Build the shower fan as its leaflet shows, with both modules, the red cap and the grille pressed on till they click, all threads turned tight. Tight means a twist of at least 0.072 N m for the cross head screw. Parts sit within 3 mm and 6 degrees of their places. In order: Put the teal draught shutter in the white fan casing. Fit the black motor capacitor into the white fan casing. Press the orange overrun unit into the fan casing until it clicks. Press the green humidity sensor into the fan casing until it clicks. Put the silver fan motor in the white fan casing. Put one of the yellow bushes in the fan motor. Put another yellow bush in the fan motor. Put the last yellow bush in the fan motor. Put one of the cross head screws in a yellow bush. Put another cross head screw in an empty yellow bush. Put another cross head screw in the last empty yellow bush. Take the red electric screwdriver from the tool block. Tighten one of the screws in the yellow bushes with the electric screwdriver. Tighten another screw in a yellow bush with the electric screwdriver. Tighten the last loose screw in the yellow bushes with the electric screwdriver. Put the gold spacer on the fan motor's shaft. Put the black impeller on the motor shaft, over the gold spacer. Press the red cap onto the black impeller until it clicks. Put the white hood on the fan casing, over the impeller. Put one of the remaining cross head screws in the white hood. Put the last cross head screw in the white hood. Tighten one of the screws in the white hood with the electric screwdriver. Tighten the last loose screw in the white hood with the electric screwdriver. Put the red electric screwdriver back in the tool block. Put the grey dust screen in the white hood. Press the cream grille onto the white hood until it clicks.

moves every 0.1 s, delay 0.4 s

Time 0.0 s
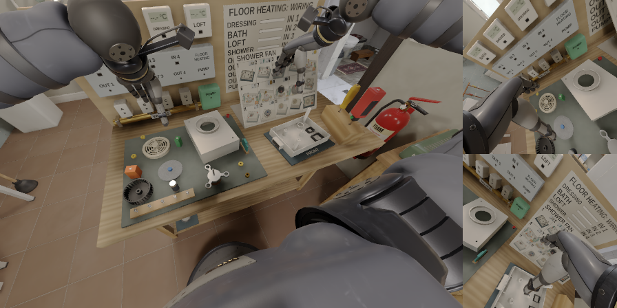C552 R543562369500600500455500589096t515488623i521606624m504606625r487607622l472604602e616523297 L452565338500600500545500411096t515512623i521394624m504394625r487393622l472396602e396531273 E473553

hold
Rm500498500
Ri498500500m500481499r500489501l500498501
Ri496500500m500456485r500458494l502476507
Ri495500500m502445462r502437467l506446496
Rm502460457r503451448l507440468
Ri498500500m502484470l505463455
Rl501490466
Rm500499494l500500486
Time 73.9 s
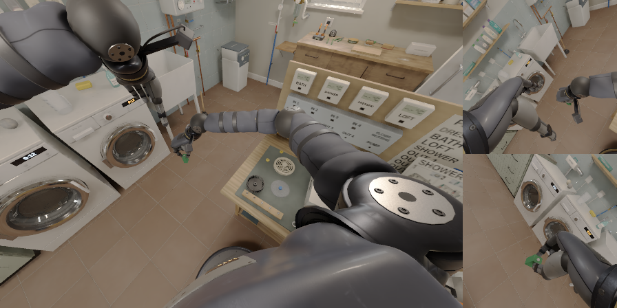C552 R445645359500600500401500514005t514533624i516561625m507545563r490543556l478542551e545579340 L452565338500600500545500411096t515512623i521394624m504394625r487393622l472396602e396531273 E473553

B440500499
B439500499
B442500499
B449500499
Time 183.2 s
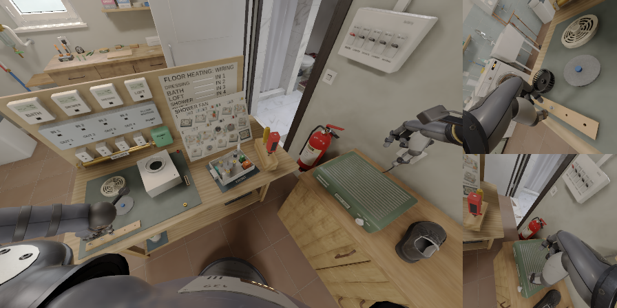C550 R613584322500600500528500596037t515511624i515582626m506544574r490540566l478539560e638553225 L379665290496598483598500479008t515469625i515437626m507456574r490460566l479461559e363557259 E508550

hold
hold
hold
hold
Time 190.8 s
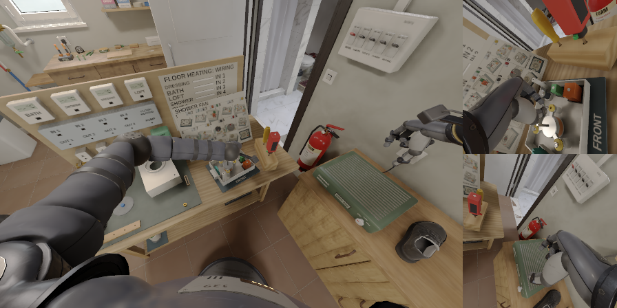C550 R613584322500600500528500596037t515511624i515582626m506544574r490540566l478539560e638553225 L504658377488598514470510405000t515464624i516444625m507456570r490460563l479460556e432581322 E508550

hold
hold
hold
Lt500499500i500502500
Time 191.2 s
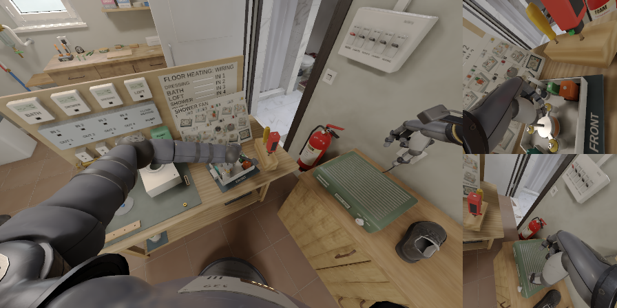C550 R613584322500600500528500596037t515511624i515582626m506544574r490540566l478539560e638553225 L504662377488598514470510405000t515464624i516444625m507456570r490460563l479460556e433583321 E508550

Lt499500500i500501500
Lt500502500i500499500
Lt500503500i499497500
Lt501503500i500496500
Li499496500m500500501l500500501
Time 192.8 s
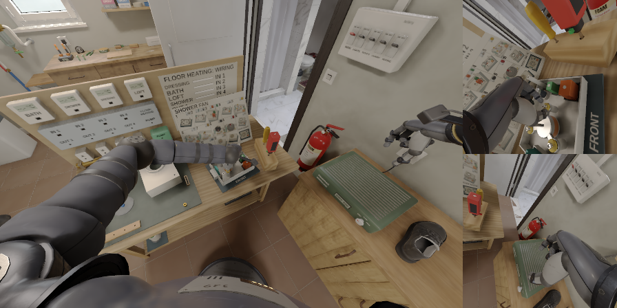C550 R613584322500600500528500596037t515511624i515582626m506544574r490540566l478539560e638553225 L504662377488598514470510405006t515468624i516438626m507456574r490460566l478461559e433583321 E508550

L470462491499497498500e464477497
L463466489498495497500
L459468488497495498500
L458469487497496498500
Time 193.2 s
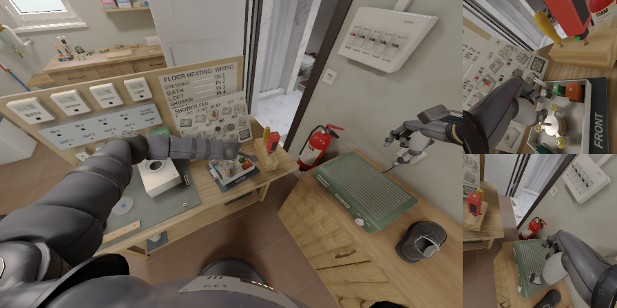C550 R613584322500600500528500596037t515511624i515582626m506544574r490540566l478539560e638553225 L502654376488598514470510405006t515468624i516438626m507456574r490460566l478461559e429578322 E508550

L458468487497496498500e459480482
L458468487498496499500e459477479
L458469487498496499500
L458469487497496498500
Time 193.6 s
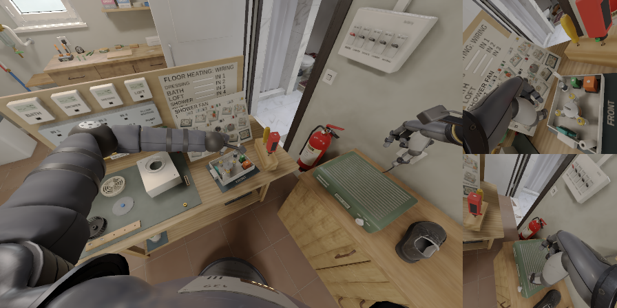C550 R613584322500600500528500596037t515511624i515582626m506544574r490540566l478539560e638553225 L488638372490599512476509403006t515468624i516438626m507456574r490460566l478461559e412569319 E508550

L457469488497496498500
L457468488498496498500
L458469487498496499500
L458469487498496499500
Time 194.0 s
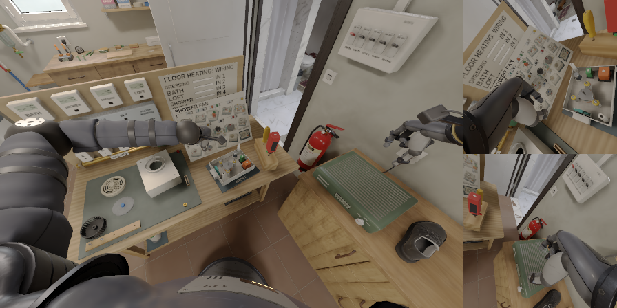C550 R613584322500600500528500596037t515511624i515582626m506544574r490540566l478539560e638553225 L469625366492599509482507402006t515468624i516438626m507456574r490460566l478461559e394561310 E508550

L458468488498496498500
L458468488498497498500
L458469487498497498500
L459469487498496498500
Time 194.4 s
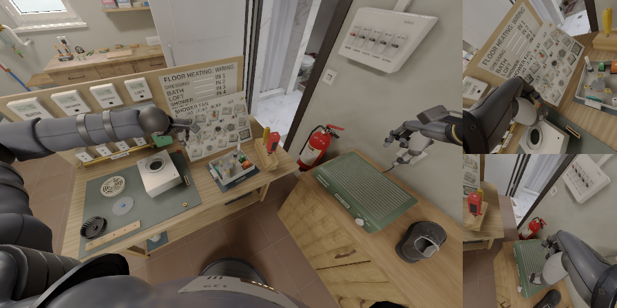C550 R613584322500600500528500596037t515511624i515582626m506544574r490540566l478539560e638553225 L451611361495600506488505401006t515468624i516438626m507456574r490460566l478461559e379555296 E508550

L461470488498496499500
L464473490498497499500
L472479492498497499500
L480485494
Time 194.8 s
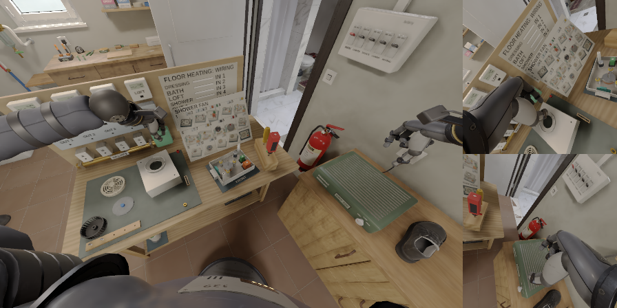C550 R613584322500600500528500596037t515511624i515582626m506544574r490540566l478539560e638553225 L433597355498600503493503400006t515468624i516438626m507456574r490460566l478461559e369552279 E508550

L489493497499499500500
hold
hold
hold
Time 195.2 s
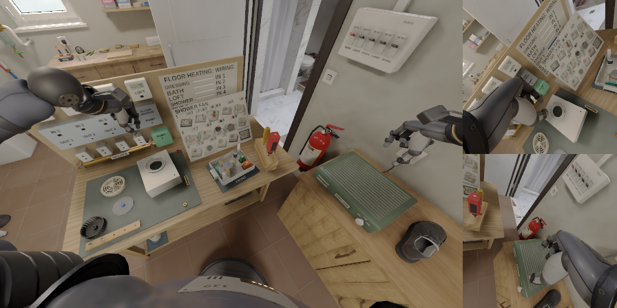C550 R613584322500600500528500596037t515511624i515582626m506544574r490540566l478539560e638553225 L418586351500600501498501400006t515468624i516438626m507456574r490460566l478461559e364551266 E508550

hold
hold
Rt500498500i500504500m500500504r500500501
Rt500491501i502512501m499503521r500498512l501498505
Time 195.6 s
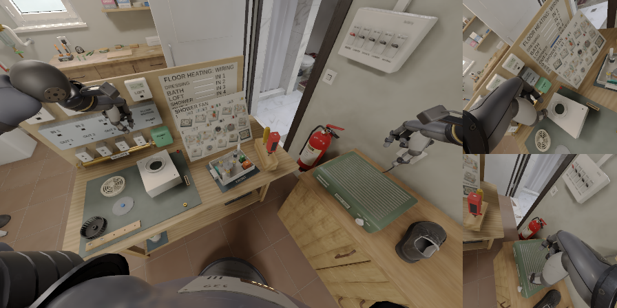C550 R613584322500600500528500596037t515511624i515582626m506544574r490540566l478539560e638553225 L415584350500600500499500400006t515468624i516438626m507456574r490460566l478461559e364552264 E508550

Rt500482500i504515500m498525542r498513541l501500525
Rt500480498i505518498m498548543r497540553l497524545
Rm499557527r497564538l493555539
Rm500533508r500547514l493558517
Rm500518500r501523500
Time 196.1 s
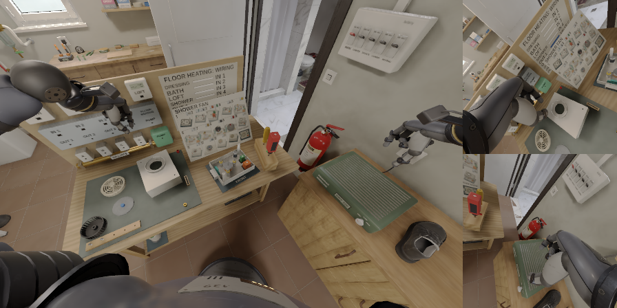C550 R613584322500600500528500596042t515508625i516588626m506543582r490539570l479538561e638553225 L415584350500600500499500400006t515468624i516438626m507456574r490460566l478461559e364552264 E508550

Rt500499500r500512498l500515495
Rl500508496
R499499501t500511501i500495501m500493500r500495499l500495502
R495496505500499500500t500516501i500488501m500488500r500488500l500490504
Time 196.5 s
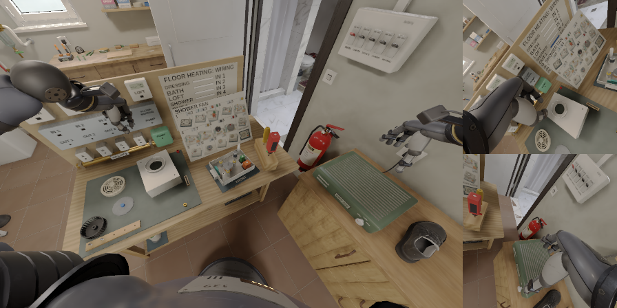C550 R613584322500600500528500596096t515489623i521605624m504599626r487595623l473587609e638553225 L415584350500600500499500400006t515468624i516438626m507456574r490460566l478461559e364552264 E508550

R489496511500498500500t500514501i500487501m500488500r500488500l500492504
R479505521500496500500t500510500i500489500m500488500r500488500l500493502
R471514529500494500500i500496500m500495500r500495500
R468519534500493500500t500504500i500496500m500495500r500495500 L500500501
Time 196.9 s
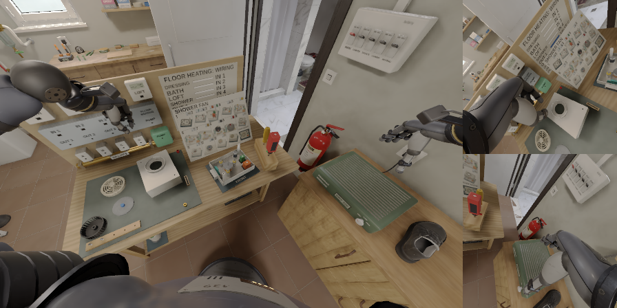C550 R613584322500600500528500596096t515491624i521604625m504604625r488604622l472600604e638553226 L415584350500600500499500400006t515468624i516438626m507456574r490460566l478461559e364552264 E508550

R467519535500492500500t500501500i500501500m500499500
R466520534500492500500t500508500i500496500m500497500
R465520533501493500500t500501500
R465519534501493500500t500510500i500495500m500497500
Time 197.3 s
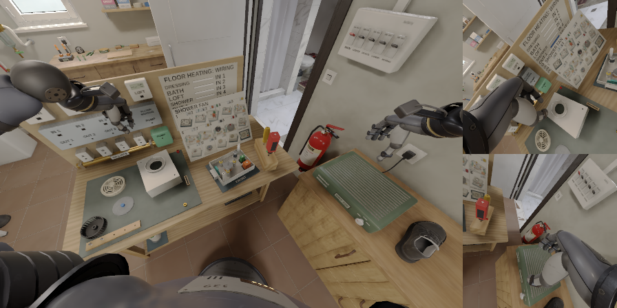C550 R605586330500600500523500597067t515507624i521589626m504589625r488588622l472588609e638555237 L415584350500600500499500400006t515468624i516438626m507456574r490460566l478461559e364552265 E508550

R466519534500493500500t500497500i500499500m500499500e483508539
R466519534500493500500t500496500e481508537
R466519534501493500500
R466520534501492500500
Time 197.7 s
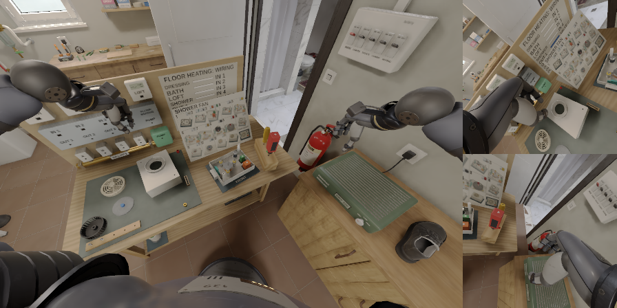C550 R590594345500600500511500599059t515512624i521586626m504586625r488586622l472588609e633561255 L415584350500600500499500400006t515468624i516438626m507456574r490460566l478461559e364552264 E508550

R466520534501492500500
R466519534501493500500
R467519533500493500500
R469518532500493500500
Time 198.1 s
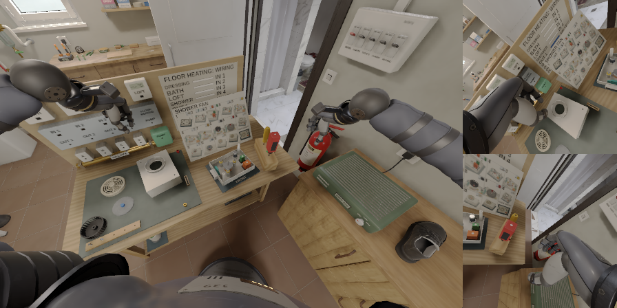C550 R575603360500600500501500600061t515509625i521585626m504585625r488586622l472588609e625565272 L415584350500600500499500400006t515468624i516438626m507456574r490460566l478461559e364551264 E508550

R472515528501494500500
R479512521501496500500
R487508514501497500500e485500511
R495503507
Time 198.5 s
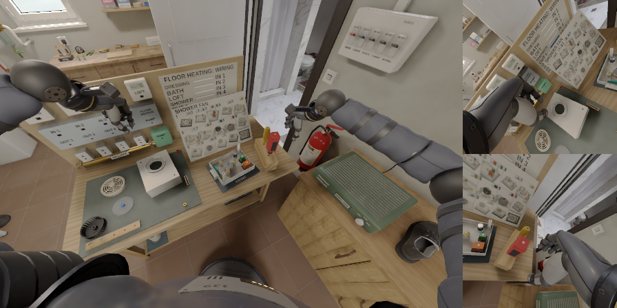C550 R561611375500600499489501599061t515509624i521585626m504585625r488586622l472588609e612570287 L415584350500600500499500400006t515468624i516438626m507456574r490460566l478461559e364552265 E508550

hold
hold
R500500499
hold
